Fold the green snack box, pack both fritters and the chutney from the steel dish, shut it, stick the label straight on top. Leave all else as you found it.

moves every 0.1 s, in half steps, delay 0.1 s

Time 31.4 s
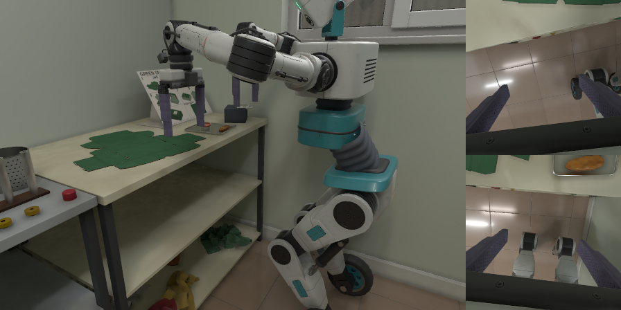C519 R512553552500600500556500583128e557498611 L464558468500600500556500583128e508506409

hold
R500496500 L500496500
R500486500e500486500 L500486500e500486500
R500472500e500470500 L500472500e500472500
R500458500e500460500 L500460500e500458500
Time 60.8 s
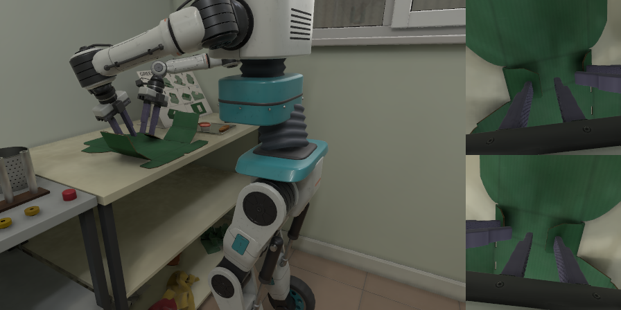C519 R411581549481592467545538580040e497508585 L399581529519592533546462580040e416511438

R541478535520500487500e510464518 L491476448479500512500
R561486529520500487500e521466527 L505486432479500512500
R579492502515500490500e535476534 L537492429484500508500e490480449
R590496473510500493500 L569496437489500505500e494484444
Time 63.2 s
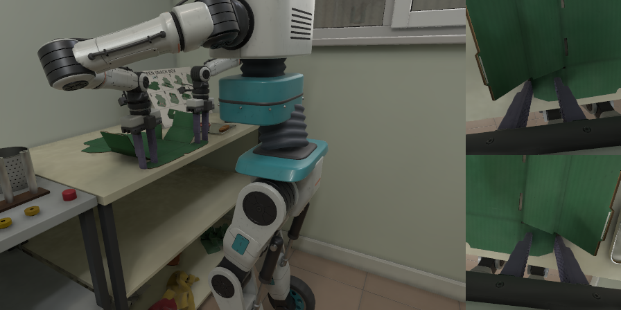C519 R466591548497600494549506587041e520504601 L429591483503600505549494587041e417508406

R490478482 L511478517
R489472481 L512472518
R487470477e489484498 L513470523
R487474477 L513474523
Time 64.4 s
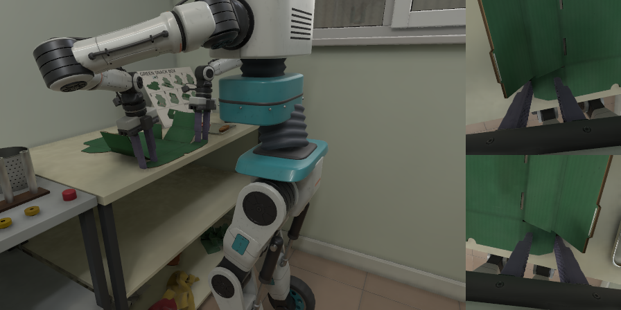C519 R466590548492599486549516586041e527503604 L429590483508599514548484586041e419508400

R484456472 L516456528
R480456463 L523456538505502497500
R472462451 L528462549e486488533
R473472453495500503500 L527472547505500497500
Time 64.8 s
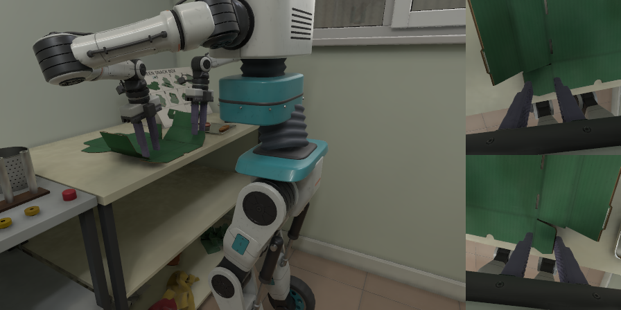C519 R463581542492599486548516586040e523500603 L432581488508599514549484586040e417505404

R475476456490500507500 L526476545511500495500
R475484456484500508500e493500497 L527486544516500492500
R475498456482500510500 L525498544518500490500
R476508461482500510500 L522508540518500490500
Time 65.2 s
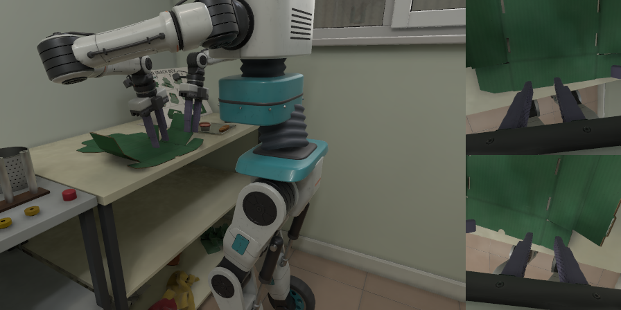C519 R457577532488597478547526584040e517500601 L438577498512597522548475584040e415505409

R479518466482500510500 L519516535518500490500
R483526471485500510500 L517526529515500490500
R489542481488500508500 L511542519512500492500
R495550489493500504500 L507550510
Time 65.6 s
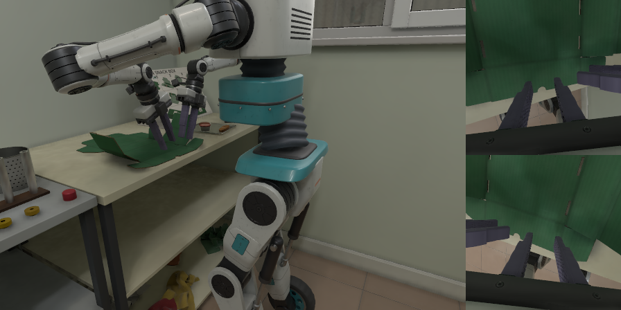C519 R453582525481592466545539580040e518506600 L442582506519592533545461580040e417510409

R498534497 L502534503
R500508500 L500508500
R502474503502500499500 L498476497
R504450507505500497500 L494450492497500502500
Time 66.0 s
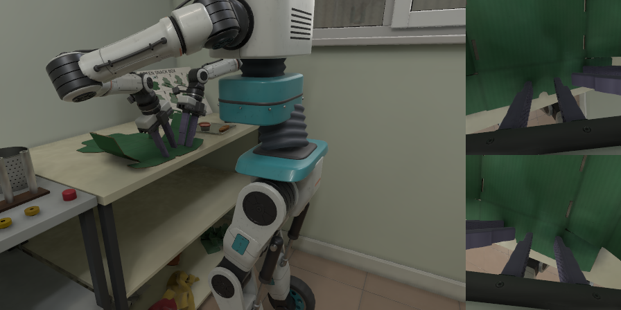C519 R452587524480591465545540580040e519510599 L442587506520592535545460580040e418514409

R511452519511500495500 L489452481490500507500
R516466535516500492500e492462506 L482466469483500511500e487466506
R516478552522500485500e485460503 L478480457479500512500e488466508
R506484566527500482500 L478488452476498514500
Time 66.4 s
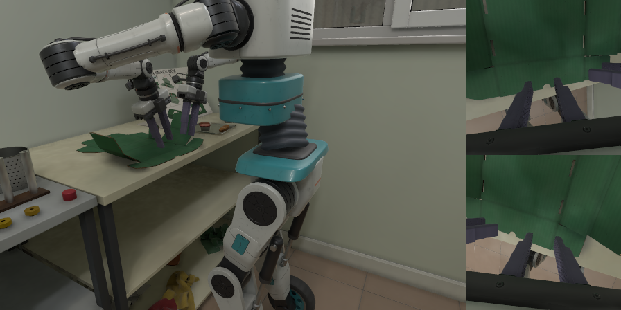C519 R455577530485595474546530583040e518503600 L439577501514595527547470583040e416508409

R468490570523500487500 L483498461481498522500
R429496567516500492500 L490504475490498531500
R410500560512500492500 L496506486496498534500
R405500556511500495500e438488462 L499508491499498534500
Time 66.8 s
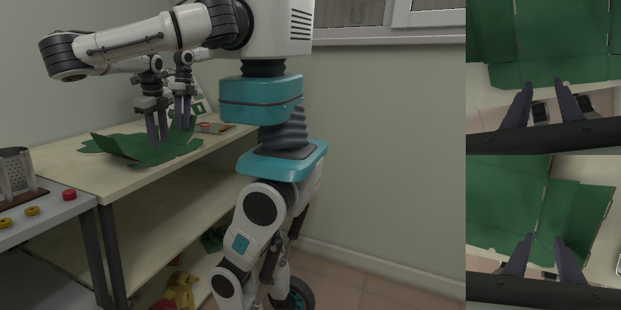C519 R445576545494599488549513586040e511498598 L436577493495599515549489586040e414504412

R404498558511500495500 L500508493500496532500
R405498559511500495500 L501504494501498526500
R410504556509500496500 L499502496500500514500
R416510551509500496500 L499500498501500504500
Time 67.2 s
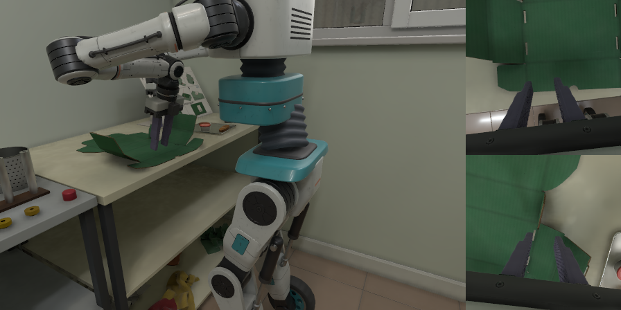C519 R424575558499600496549504587040e496496588 L436578492474595515549500587040e414506418

R438526537506500494500 L500500500
R460536522500500493500
R479526512
hold
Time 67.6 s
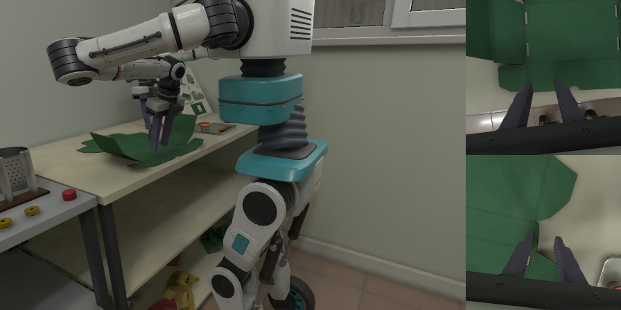C519 R413580564505600497549500587040e484500571 L436578492473595515549500587040e414507418

hold
hold
R494500492500506500500 L481500486500504500500
R492500481500512500500 L465500473500510500500
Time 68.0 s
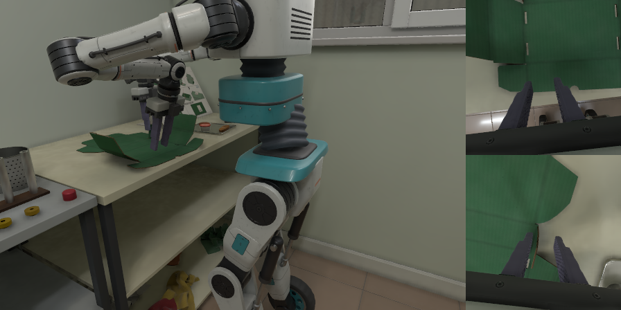C519 R412581565505600498550500587040e483500570 L436578491473595515550500587040e414507418

R490500475500512500500 L459500467500512500500
R490500478500510500500 L461500471500512500500
R494502487 L476500482
L492500496500502500500
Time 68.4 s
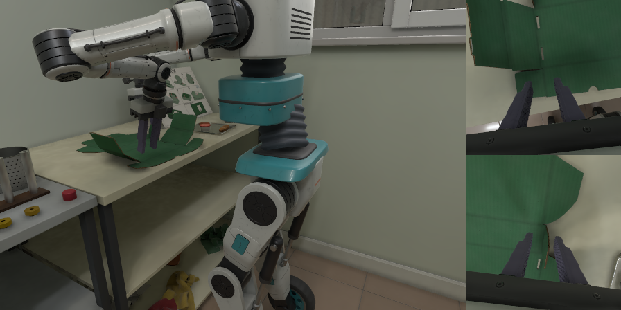C519 R410581560505600497557500582040e481501566 L427578485475595518557500582040e416503405

R500500500
hold
R500500500500500500460 L500500500500500500460
hold
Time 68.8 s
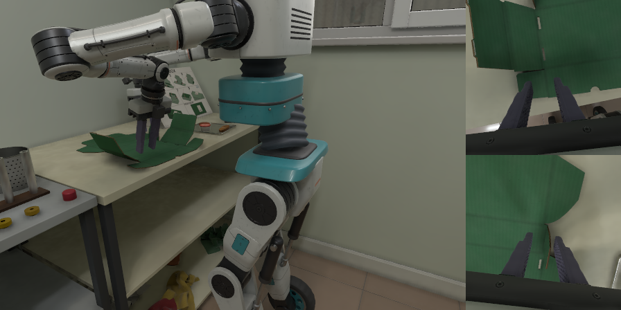C519 R410581560505600497557500582040e481501566 L427578485475595518557500582040e416503404

R500500500
hold
hold
hold
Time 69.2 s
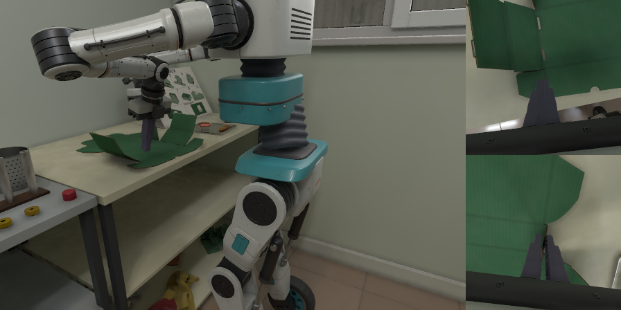C519 R410581560505600497557500582003e481501566 L427578485475595518557500582000e416503404

R500500500501502502500 L500500500499500498500
R502494499507502510500 L497498502494500492500
R507490496513500520500e536478565 L493496504488500486500
R511488495518500527500 L490494507485500481500
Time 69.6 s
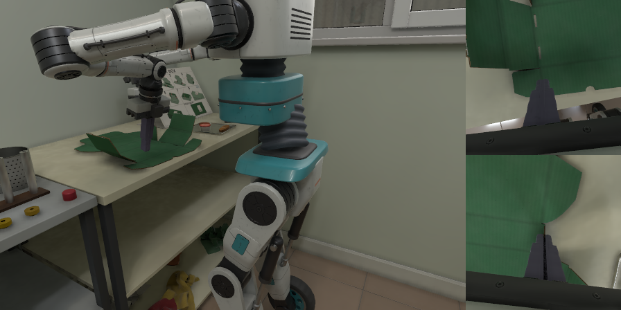C519 R410580559499600501557500582002e483500570 L426578485479597515557500582000e416502405

R514488493519500528500 L488492508485500478500
R515488490521498527500 L488494508484500477500
R514490488521498527500 L488494508484500477500
R514492488519498528500 L488496508484500477500e492490534
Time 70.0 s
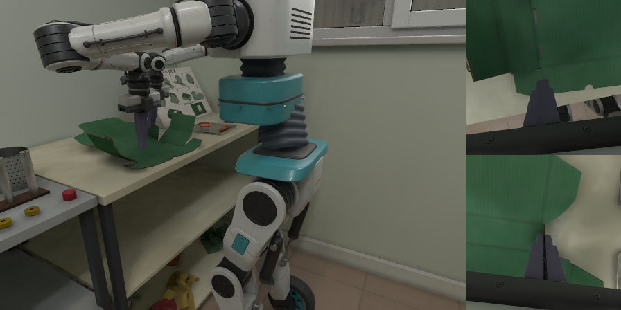C519 R413577558480597514558500582002e491495582 L424577486493600505557500582000e414500410

R517492489519500528500 L488496508483500478500
R517492489521500527500 L487496509483500478500
R514494488522500529500e500500500 L488498508485500478500
R514496488522500529500e499508498 L488500508485500478500
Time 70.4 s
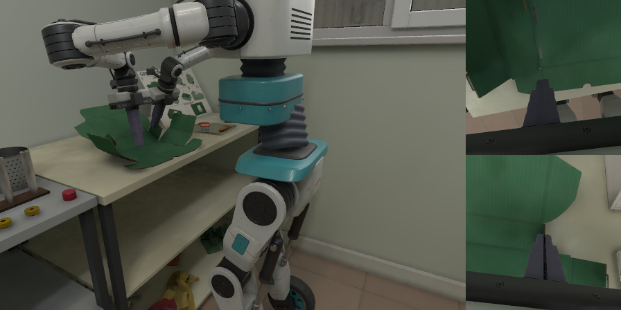C519 R417575555458586530557500582002e495494587 L421576489514599491557500582000e412499419

R514496488521498527500e496514493 L487500509483500478500
R517500489521500527500e493524490 L488502511483500478500
R517500489522500529500e490530485 L488502508484500480500
R517502489522500529500e485532478 L487504506484500480500
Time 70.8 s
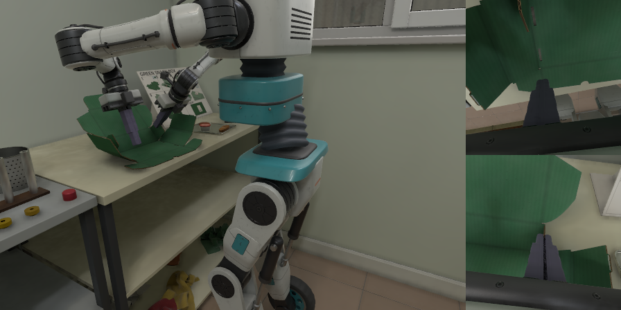C519 R420575553441569542557500582002e494497585 L418576491531593479557500582000e412500431

R515502490522500529500e482532473 L487504509485500478500
R512502489518500527500 L488504508487500480500
R510502491516500523500 L489502505487500485500
R508502494509500513500 L495502503493500493500
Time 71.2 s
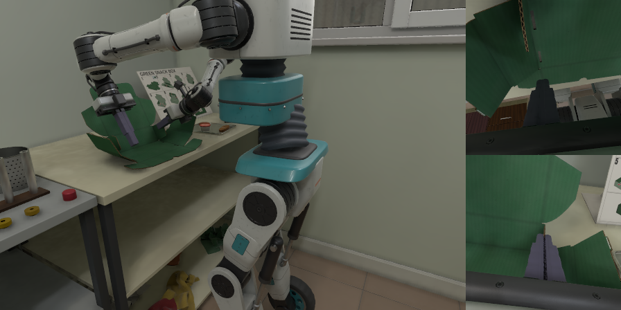C519 R424575550428548550557500582002e491504580 L416576492545584469557499582000e415503445

R503502498503500505500
hold
hold
hold
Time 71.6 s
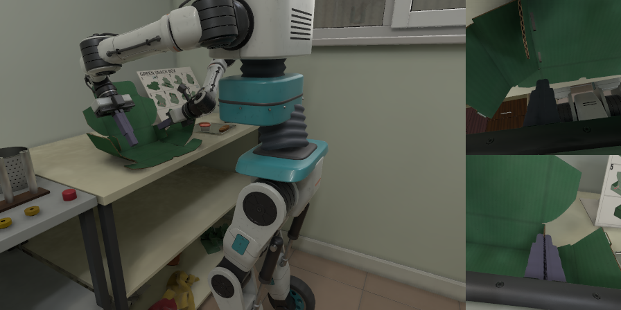C519 R424575550426544551557500582002e490507578 L416576493547582467557500582000e417504449

hold
R493498507493500490500 L504500492508500512540
R486498512485500478500 L512502482516500523500
R483496511482500473500 L517502479522500529500
R483498511481500472500e511456524 L518500481523500530500
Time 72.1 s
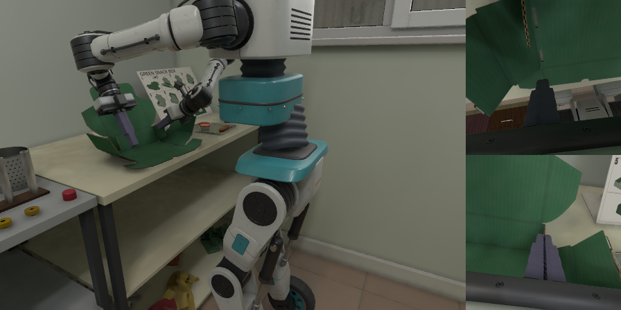C519 R423575551430553548557500582002e492504581 L417577491539588472557501582000e414503440

R482500512479500473500 L518498481523500530500
R483500511479500473500 L517500479522502529500
R483502511481500472500 L510504469522502526500e505484415
R483504511481500472500 L499508460525500522500
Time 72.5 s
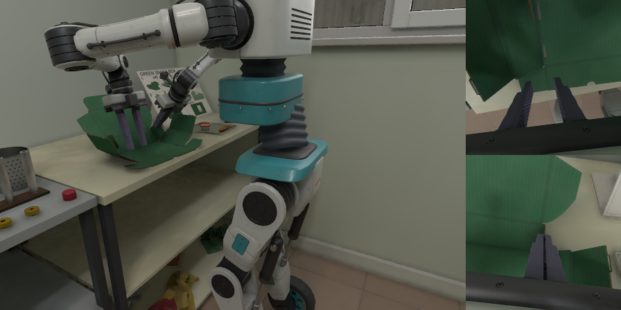C519 R419575553445574538557500582002e494496586 L421577486516598488557500582040e412500420

R485504510482502476500 L484514451523500513500
R487504509485502481500 L474516450518500505500
R492502506491500490500 L480510467510500501500
hold
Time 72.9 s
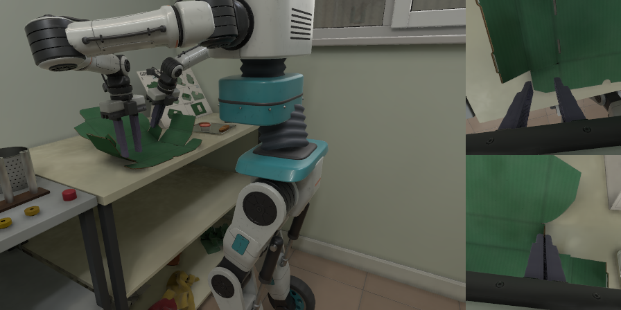C519 R416576556461588527557500582002e494493586 L418580476504600505557493582040e417498399

hold
hold
R503500501501500497538
hold
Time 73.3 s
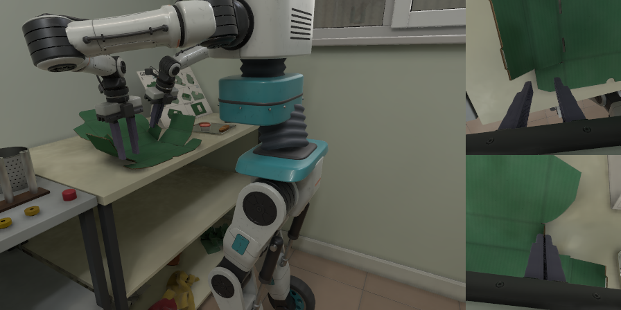C519 R415576556462589526557501582002e495493586 L417580475504600507558492581040e418498397

R500500500
hold
hold
hold
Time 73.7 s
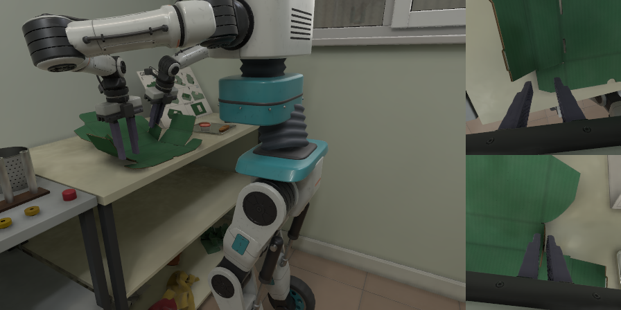C519 R416576556463589526557500582023e494493586 L417580475504600507558492581040e418498397

R502496499
R514472488e503476505
R530452477496500498500
R555468463489500491500
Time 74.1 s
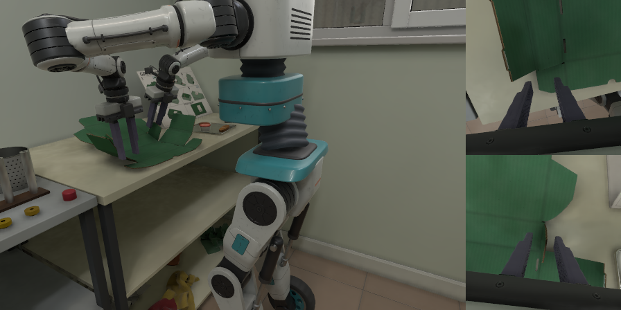C519 R417573555463589526557500582040e495491586 L417580475504600506558492581040e418498397

R575496450482500481500
R583510444476498475500e517504515
R585514440475498473500e517506515
R585514440476500475500e516512513
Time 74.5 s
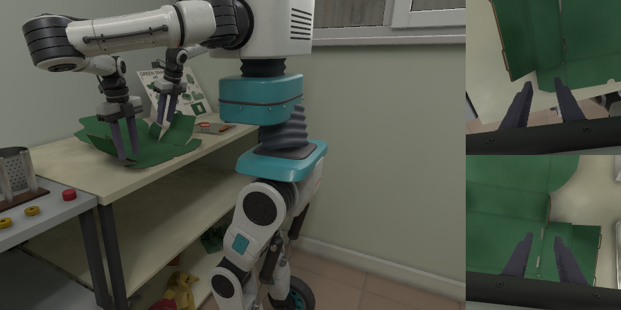C519 R432570545474596514557504582040e498489590 L417580475504600507558492581040e418498397

R584516446476500475500e520518515
R584524467479500480500e533520524
R585532494484500484500e543520529
R569534516
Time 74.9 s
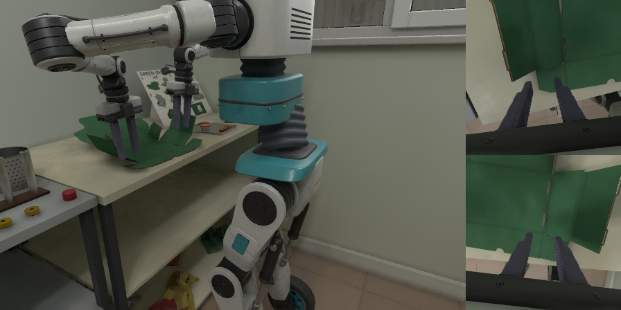C519 R451574534491600497557508581040e503492594 L417580474504600507558492581040e418498397

R545530528498500497500
R523518520
R507506507
hold
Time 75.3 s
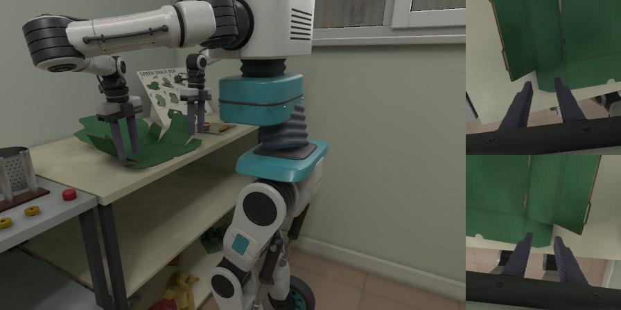C519 R462580538495600493558509581040e512495599 L417580475504600507558492581040e418498397

hold
hold
hold
R497524499493498504500 L502528503507500496500
R496546501487498509500 L504554507513498491500
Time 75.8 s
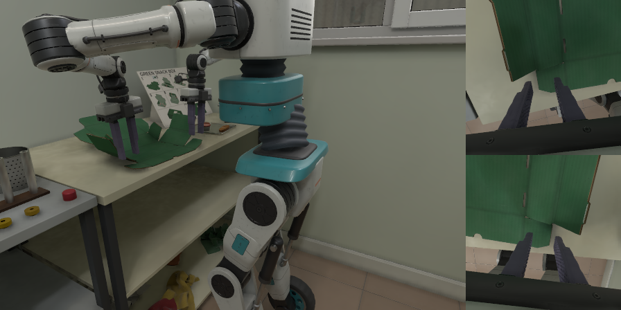C519 R462580538495600493558508581040e512495599 L417580475504600506558492581040e418498397

R497544502488498508500 L503550505512498492500
R497532499 L503534505507500496500
R492518488498500501500 L508518509
R487504480 L513504515
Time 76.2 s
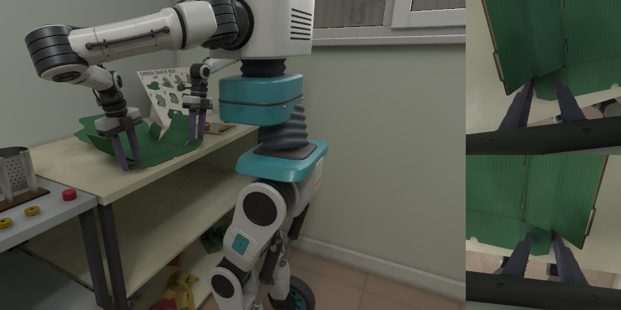C519 R461589538490599486556517581040e517501600 L418590476510599514556483581040e420503395

R487494485 L511494517
R491486490 L510486515
R491480487 L511476517
R490476485e492486498 L513470520
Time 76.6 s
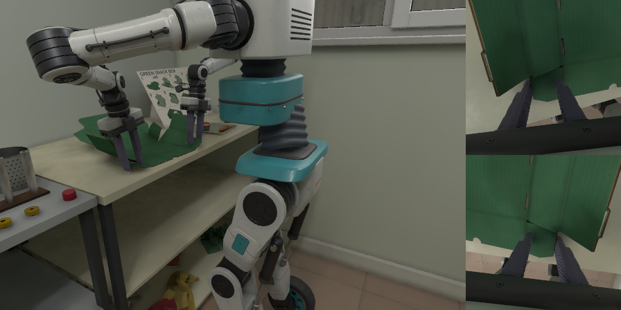C519 R460588536491599487557516581041e514501599 L419589477509599513556485581041e419503396

R489472483e489482498 L513468520
R488468482e484484494 L515464522
R482466473498500501500e475484488 L520464530502500499500
R477468465497500502500e469488482 L526468535503500498500
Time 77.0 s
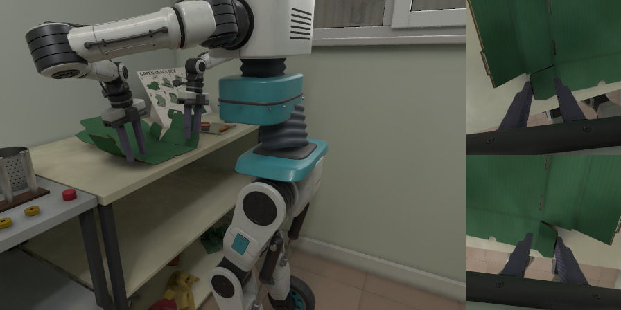C519 R457582533490599486556517581040e511498598 L421582481509599514556483581040e418501398

R472476461492500506500 L527476540508500494500
R469486458487500509500 L531486542513500491500e497500509
R470498460483500511500 L530498540515500487500e499504503
R472508461485500513500 L528508539515500487500
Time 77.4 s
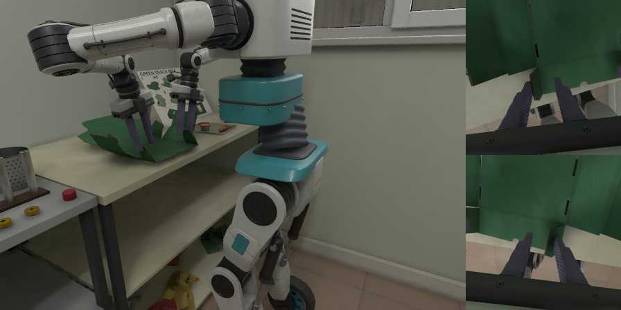C519 R452577524487597480555524580040e507497595 L427577490513597520555477580040e416500402

R477518465485500513500 L523518535517500489500
R480526470485500510500 L520526530515500490500
R486542483490502507500 L512542518512500492500
R494552492493500504500 L506552508507500496500
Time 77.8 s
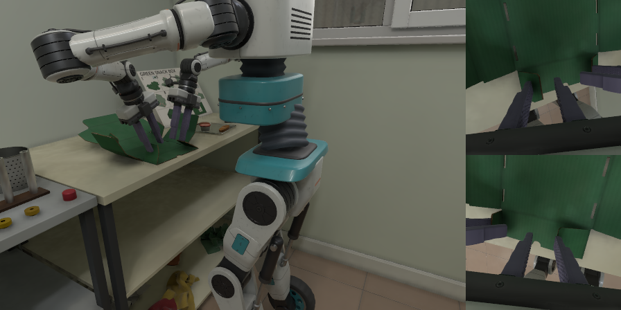C519 R447579517479593470553536577040e507503595 L432579497521593529553464577040e417505403

R499536498 L501536502
R501508502 L500510500
R502486503502500499500 L497478495498500501500
R506462508505500497500 L494454492495500503500
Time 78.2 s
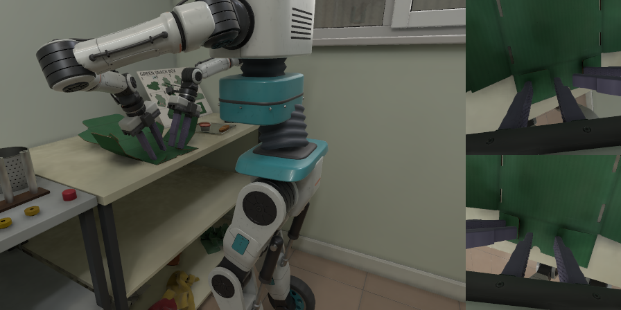C519 R445586515477591466552541575040e508507594 L434587499523591534552459575040e418508403

R512452518510500493500 L486452483491500508500
R521462532515500490500 L480464470485500510500
R521476549522500485500e489458502 L475478459480500513500
R512484564528500484500e479454495 L474490455478500517500
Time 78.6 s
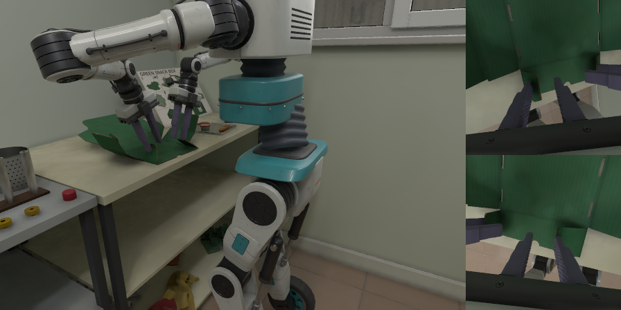C519 R448578519481594473554533578040e507501595 L431578494518595527554467578040e417503402

R476490572529502490500 L480498463483498526500e494480506
R437492574531502499500 L487504477492498532500e497486502
R418492572531502506500 L494506487499498534500
R414494570530502509500 L498508489503498534500
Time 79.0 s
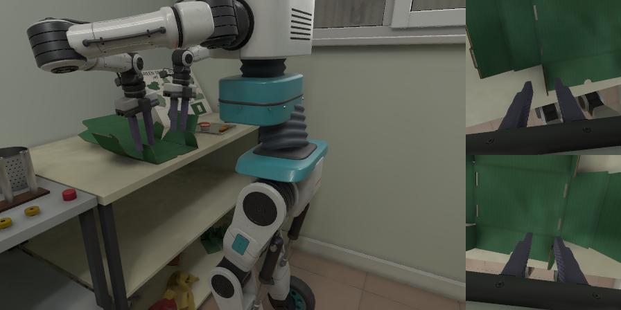C519 R445575533488599491556514581040e501493592 L427577487503599516557485581040e416499402

R422500562524502510500 L500506493504498531500
R429502552518502512500 L498504494502498525500
R440506543513500513500e482498483 L501502497502498513500
R447508536511500512500
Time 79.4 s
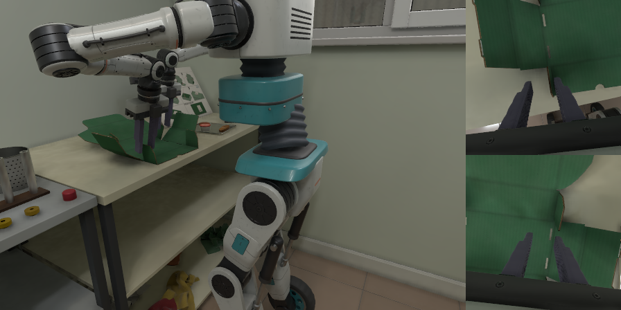C519 R425575549481597513557501582040e495492587 L426578485477596518557499582040e416501404

R451508535508500512500
R458510531507500510500
R475510520504500507500
hold
